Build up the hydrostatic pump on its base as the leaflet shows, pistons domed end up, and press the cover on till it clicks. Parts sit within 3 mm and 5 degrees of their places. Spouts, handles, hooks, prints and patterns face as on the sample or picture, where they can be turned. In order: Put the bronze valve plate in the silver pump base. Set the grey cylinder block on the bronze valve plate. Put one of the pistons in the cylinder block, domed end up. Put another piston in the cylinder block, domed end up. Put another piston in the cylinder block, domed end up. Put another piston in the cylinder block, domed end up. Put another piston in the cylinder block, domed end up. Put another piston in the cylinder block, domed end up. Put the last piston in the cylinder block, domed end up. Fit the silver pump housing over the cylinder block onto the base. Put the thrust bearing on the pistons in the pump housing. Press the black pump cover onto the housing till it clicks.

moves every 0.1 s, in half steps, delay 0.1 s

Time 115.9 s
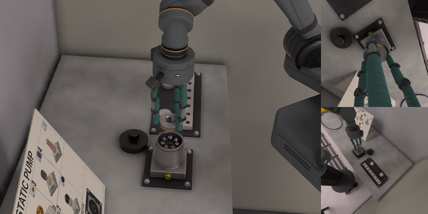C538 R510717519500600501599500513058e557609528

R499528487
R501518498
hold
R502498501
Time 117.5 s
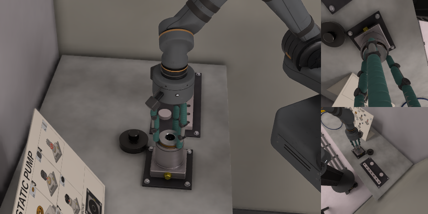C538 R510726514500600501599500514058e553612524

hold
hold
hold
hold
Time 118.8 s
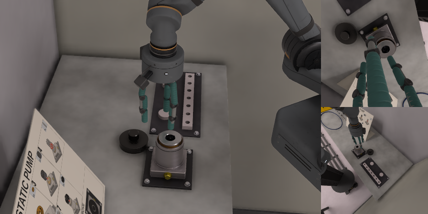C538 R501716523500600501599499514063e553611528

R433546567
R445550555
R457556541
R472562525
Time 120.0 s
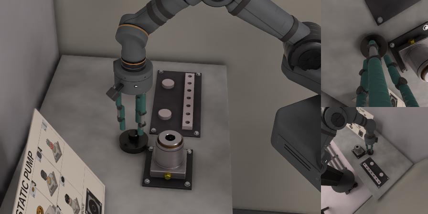C538 R486738539500600501599500514046e533629536

R499522497
R499530497
R501534498499500502500
R500528500
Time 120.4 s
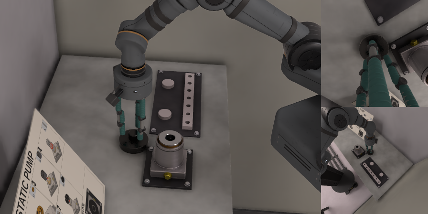C538 R486743539500600500599500513046e532631536

R502520501
R500510500
hold
hold
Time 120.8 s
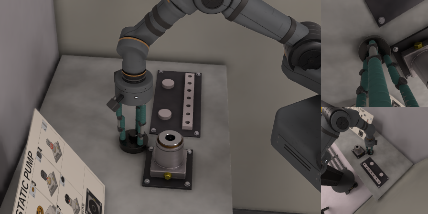C538 R486747539499600500599500513046e531634536

R500500500500500500472
hold
hold
hold
hold
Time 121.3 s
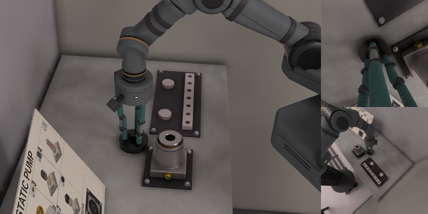C538 R486747539499600500599500513032e531634536

hold
hold
hold
R500500500
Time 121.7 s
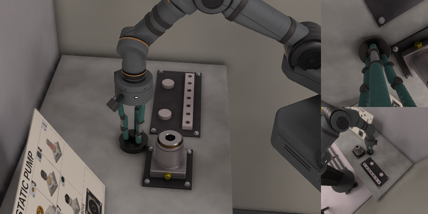C538 R486747539500600500599500513029e531634536

hold
hold
R500488500
R500474500
R500448500
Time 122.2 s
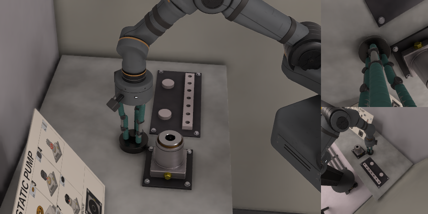C538 R486746539500600500599500513029e531633536

R503426499
R508410492
R518406482
R534412466
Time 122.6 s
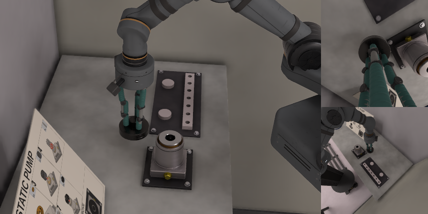C538 R486731538499600500599501513029e537625535

R548422453
R556430443
R560438440
R560442440
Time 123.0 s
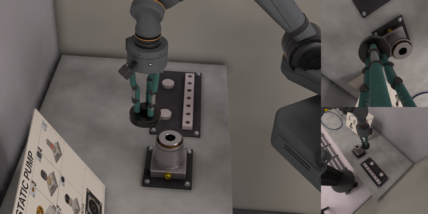C538 R495714529498600500599502513029e549613531

R559450442
R552478448
R540510461
R520540478
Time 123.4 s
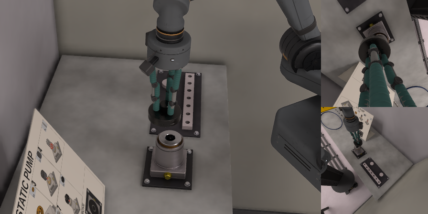C538 R507704517499600501599501513029e561605526

R505554493
R500548500
R500532500e488514504
R500514500
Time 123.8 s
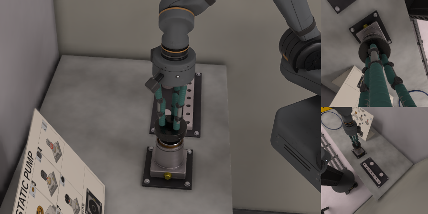C538 R510714514500600500599500513029e558607525

hold
R500500500
hold
hold
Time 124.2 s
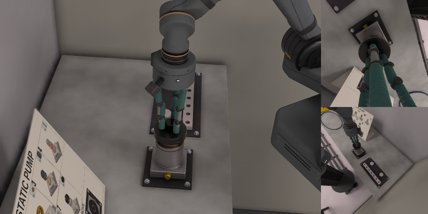C538 R510716514499600500599501513029e558608525

R501508503498500499500
R500516504
R500520504
R500520500
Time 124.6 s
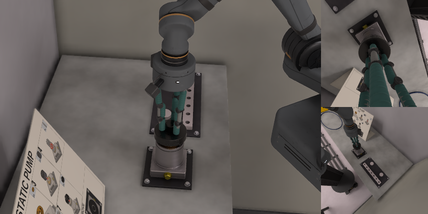C538 R510718514500600499599500513029e557609526

R501518498
R500516500
R499514502
R500514500
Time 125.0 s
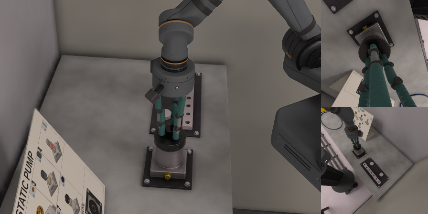C538 R510722514500600499599500513029e555610525

R500518500
R500522500
hold
hold
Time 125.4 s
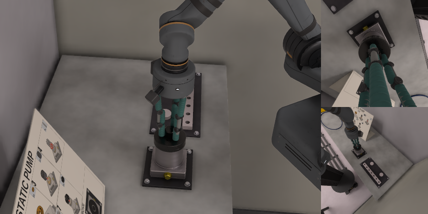C538 R510722514499600500599501513029e554611525

R499522502
hold
R499520502
R499516502
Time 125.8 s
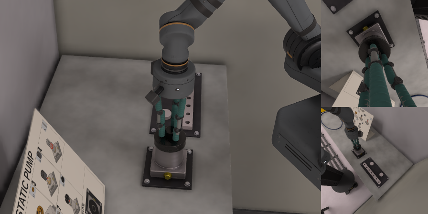C538 R510722514499600500599501513029e554611525

R499510502
R499502502
R499498502
R499496502
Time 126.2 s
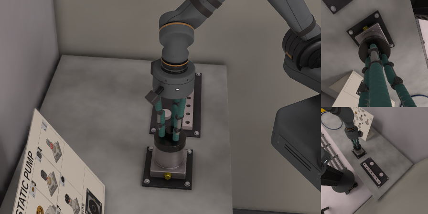C538 R510722514499600500599501513029e555611525

hold
hold
hold
R500498500
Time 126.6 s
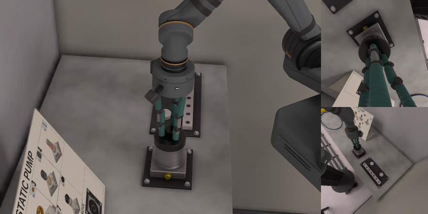C538 R510722515500600499599500513029e555611525

R500496500
hold
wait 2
R500502500
R500506500500500500517
